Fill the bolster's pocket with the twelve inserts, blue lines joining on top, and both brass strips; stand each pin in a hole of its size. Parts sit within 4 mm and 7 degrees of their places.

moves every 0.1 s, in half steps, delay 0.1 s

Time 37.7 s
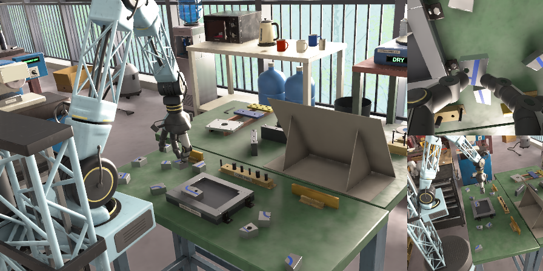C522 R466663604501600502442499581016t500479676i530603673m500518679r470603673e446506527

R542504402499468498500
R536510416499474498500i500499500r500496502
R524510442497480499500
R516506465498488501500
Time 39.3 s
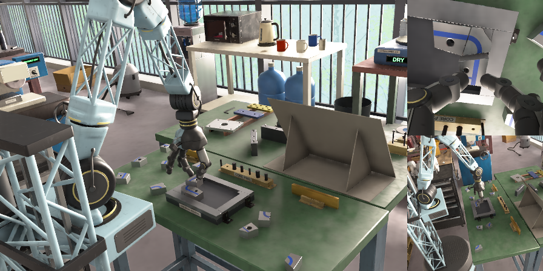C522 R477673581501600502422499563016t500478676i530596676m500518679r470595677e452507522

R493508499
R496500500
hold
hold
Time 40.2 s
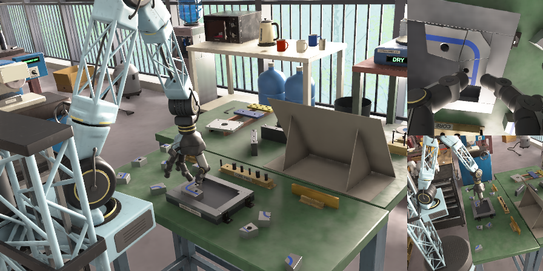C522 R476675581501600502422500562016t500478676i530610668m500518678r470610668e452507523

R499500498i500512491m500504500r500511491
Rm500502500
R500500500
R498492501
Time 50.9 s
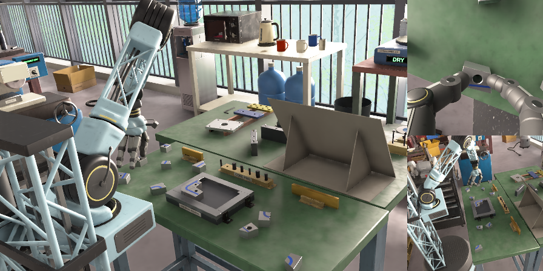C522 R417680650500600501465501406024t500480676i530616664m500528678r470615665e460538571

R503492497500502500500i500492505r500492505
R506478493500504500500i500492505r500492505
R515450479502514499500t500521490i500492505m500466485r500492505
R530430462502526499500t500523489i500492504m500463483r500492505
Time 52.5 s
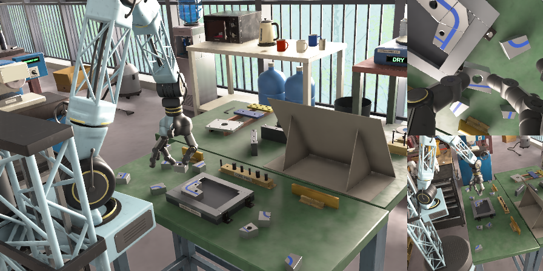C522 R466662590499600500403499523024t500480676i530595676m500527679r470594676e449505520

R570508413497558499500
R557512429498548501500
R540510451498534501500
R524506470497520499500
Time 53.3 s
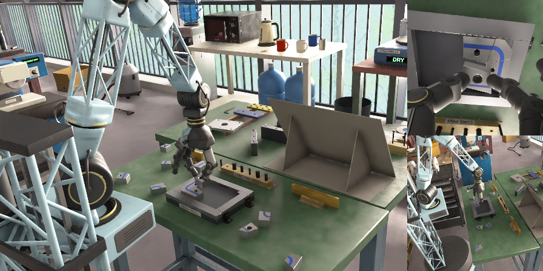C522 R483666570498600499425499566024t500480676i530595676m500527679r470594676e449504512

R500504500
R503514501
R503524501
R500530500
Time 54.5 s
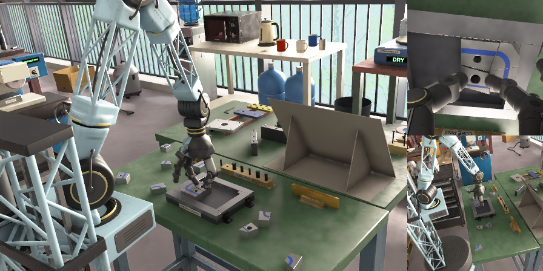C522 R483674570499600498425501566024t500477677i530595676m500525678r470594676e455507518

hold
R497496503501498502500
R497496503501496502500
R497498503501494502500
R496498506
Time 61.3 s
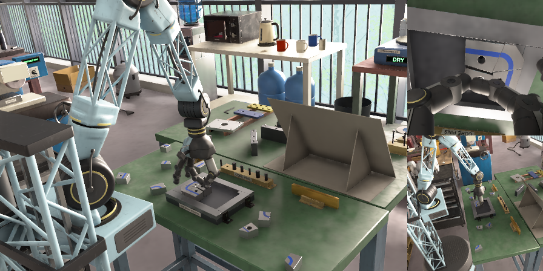C522 R483674569500600498423502563000t500483673i530600674m500506668r470599674e455507518

R498496501t500485504i500516490m500525510
R501486502t500487503i500516489m500515505r500515489
R502472504500504500500t500493501m500507502r500509493
R499462513500514500500t500494500i500509493m500505501
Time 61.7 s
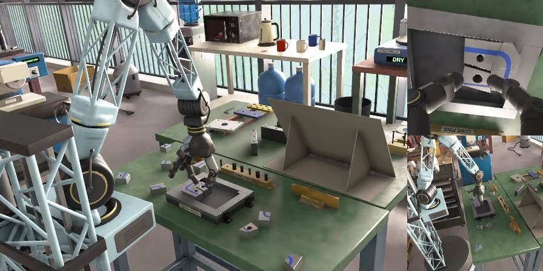C522 R483672570500600498423501564035t500470676i530618662m500528677r470622660e454506517

R500460526500526500500t500492500m500507501
R499470546500544500500t500490500m500510500
R496486562500558500500t500490500m500510500
R496498573500568500500m500507500
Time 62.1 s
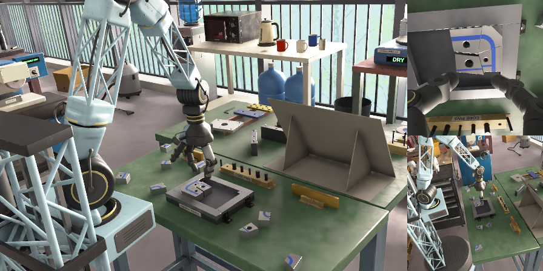C522 R482665579500600498447501585054t500460676i530625657m500538678r470623658e449505518

R497502577500572500500t500496500m500503500
R495500578502574499500t500499500
R494500580502576499500
R494500580502576499500m500499500
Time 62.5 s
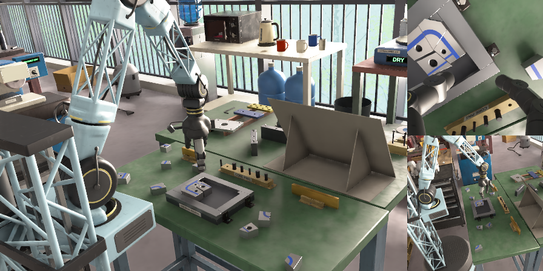C522 R481665596499600499501501600060t500457676i530625657m500541678r470623658e449508530

R497500581502576499500
R496506580501576497500
R494516580501576497500
R497530575501570497500
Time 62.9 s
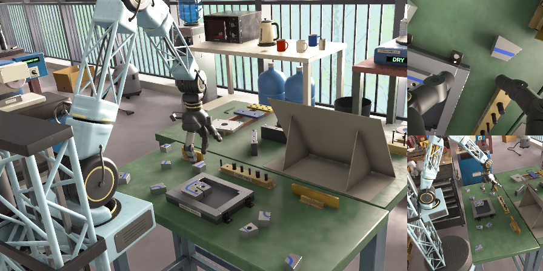C522 R480666614499600499556501583060t500457676i530625657m500540678r470623658e447513543

R496544564502560499500
R498546546502544499500
R499534529502528499500
R498518512502514499500
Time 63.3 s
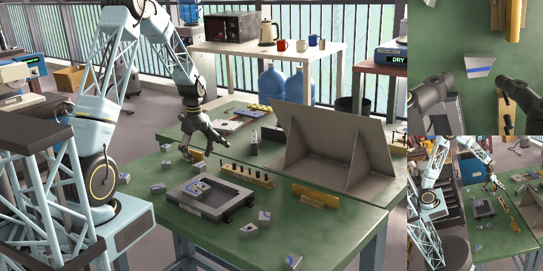C522 R479675625499600499582501558059t500457676i530625657m500540678r470623658e447520556

hold
R500500500
hold
hold
R502506499
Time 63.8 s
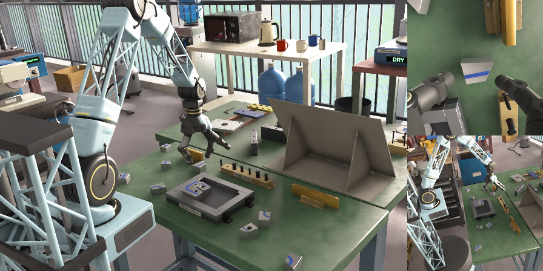C522 R479676626499600500583500556059t500457676i530625657m500540678r470623658e447520556

R504514498499502498500
R504526498
R501534497
R501530497t500504500m500496500
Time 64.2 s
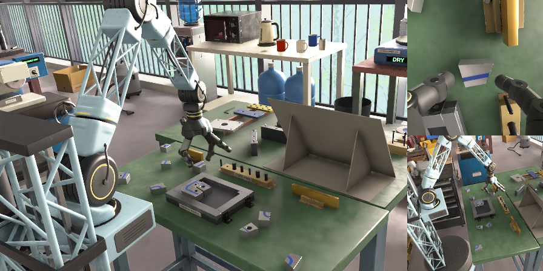C522 R480681625500600500583500556059t500457676i530625657m500540678r470623658e448523559

R500518500t500505500m500495500
R498508501t500505500m500495500
Rt500505500m500495500
R500500500t500505500m500495500
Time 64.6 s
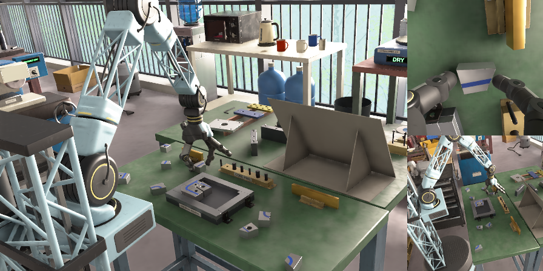C522 R480684625500600500583500556050t500462676i530625657m500535678r470623658e449524561

Rt500505500m500495500
Rt500505500m500495500
Rt500505500m500495500
Rt500501500m500499500
Rt500510497i500498502m500485495r500499501
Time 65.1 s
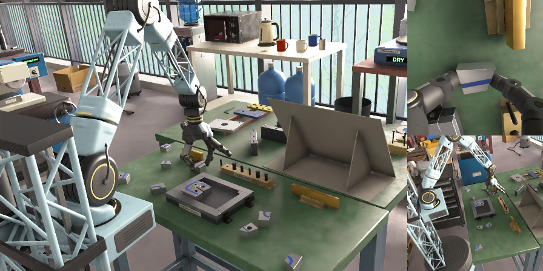C522 R480684625500600500583500556041t500466676i530625657m500531678r470623658e449524561

Rt500519494i500494505m500472489r500496504
R502492499t500524491i500491508m500464484r500492507
R501480497502498499500i500491507m500465486r500491507
R504458488502490499500t500524492i500492506m500464486r500492506
R504436474500478500500i500492506r500492506
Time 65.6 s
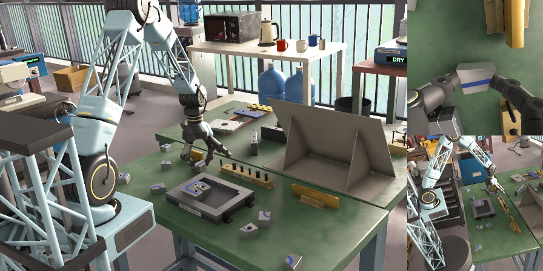C522 R480681625500600500582499557037t500468675i530616664m500529677r470615665e448522558

R510424457500462500500i500492505r500492505
R516428439500446500500i500492505m500464485r500493505
R521448424498434501500r500496502
R523474419498428501500i500493504r500496502
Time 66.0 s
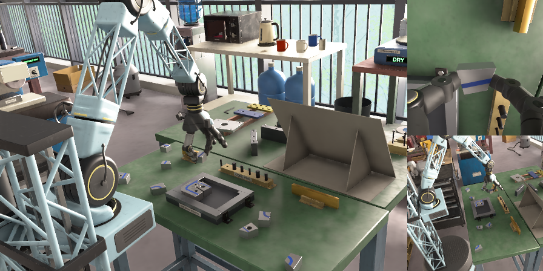C522 R483667614501600501559499581037t500468675i530606671m500529678r470607671e448512541

R522490417498426501500i500494503r500499500
R520496418498426501500i500494503r500496502
R520500418498428501500t500523492i500496502r500495502
R521504420498428501500i500496502
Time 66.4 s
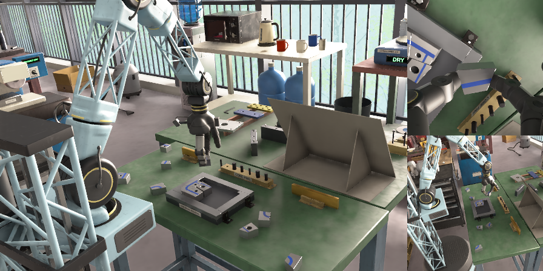C522 R488665596501600501506499600037t500468675i530600674m500529678r470604672e451508528

R519508425498432501500i500496502r500495502
R515512433498440501500r500495502
R513514447500454500500
R510510466500470500500
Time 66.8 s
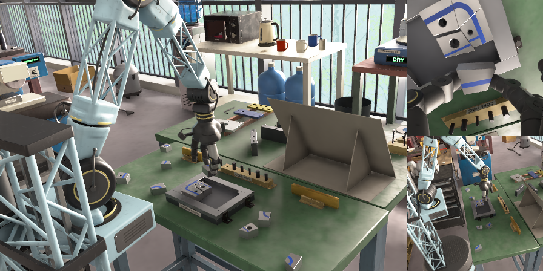C522 R492668581500600500459500591037t500468675i530596676m500529678r470597675e455507520

R503504481498482501500
R501500493
hold
hold
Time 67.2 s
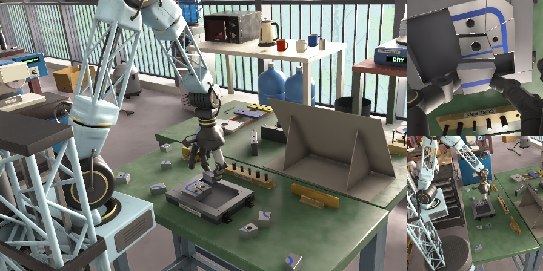C522 R493669577500600500448500586037t500468675i530596676m500529678r470595676e456508519

hold
R499506503500502500500
R501518502
R501532502
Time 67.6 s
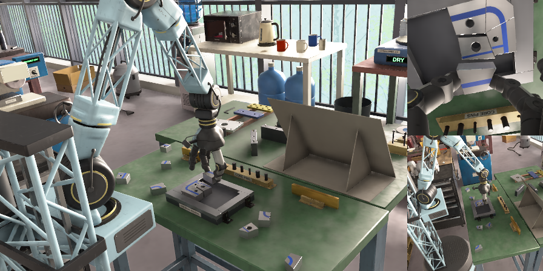C522 R493671578500600500449500586037t500468675i530596676m500529678r470595676e457508520

R498538501
R495530498
R490518498
R491506499
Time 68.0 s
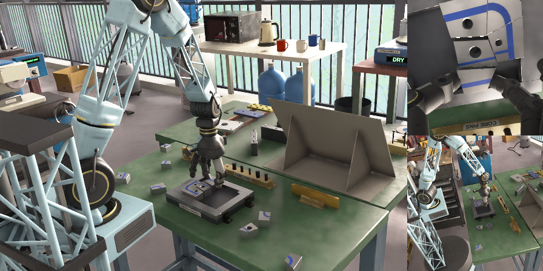C522 R492678577500600500449500586037t500468675i530596676m500529678r470595676e461511524

R493500499
hold
hold
hold
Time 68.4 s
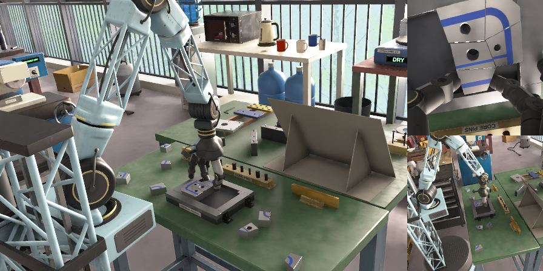C522 R491679577500600500449500586037t500468675i530596676m500529678r470595676e461511524

R500500500500500500500t500517495i500499500m500472490
Rt500506499m500490498
Rt500499500i500501500m500500501
Ri500501500m500501500
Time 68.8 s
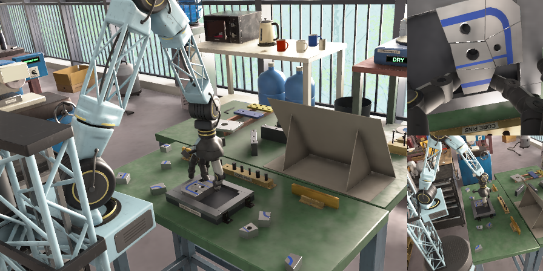C522 R491679577500600501449499586040t500466676i530596676m500530679r470595676e462511524

Ri500500501
Rt500500499i500499500m500501499
Rt500498500m500503500
Rt500495500i500505497m500506500r500510495
Rt500495500i500516491m500505500r500517491
Ri500519489m500503500r500521488
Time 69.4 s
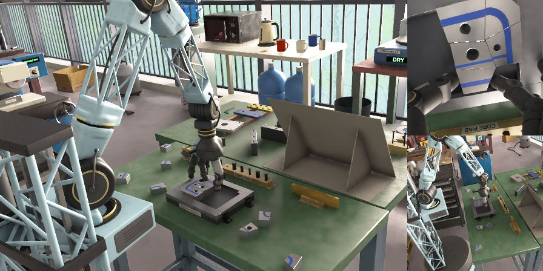C522 R491679577500600501449499586045t500464676i530597676m500533678r470596675e461511524

Rt500499500i500517489r500519487
Ri500513490r500513490
R500496500i500510492r500508493
R501486497i500507494r500505496
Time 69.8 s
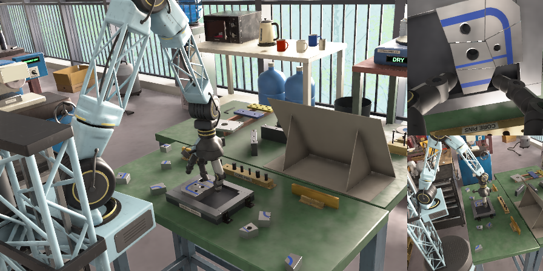C522 R491679577500600500449500586052t500461676i530619662m500536678r470621660e461511524

R503474492t500501500i500504496m500498500
R510456476500498500500t500505500m500495500
R520442459500496500500t500508500i500502498m500491500
R533450432500492500500t500511500m500489500
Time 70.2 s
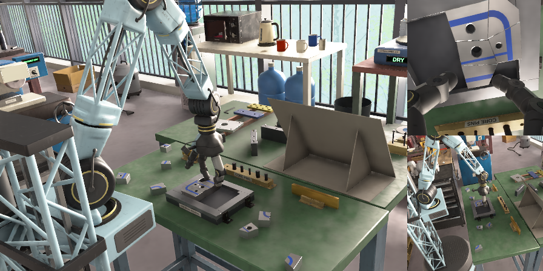C522 R493671574500600501448500586047t500463676i530620661m500534678r470625657e455507516

R543468411498490501500t500511500m500489500
R550486397498488501500t500509500m500495500
R553496389500488500500t500504500m500495500
R554500385500488500500t500499500m500499500
